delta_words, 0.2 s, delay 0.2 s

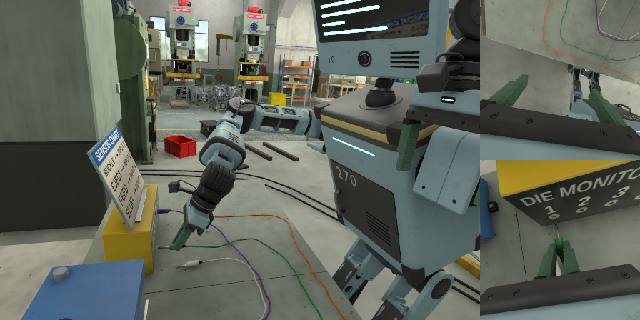R -145 454 633, -48 87 -11, -22 1 98, 13. L 285 134 362, 0 100 0, -28 0 96, 110. Base. Camera 1374, 1 32 95, 100 -5 0

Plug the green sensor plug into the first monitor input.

R left 15 near 4 close 13 L right 0
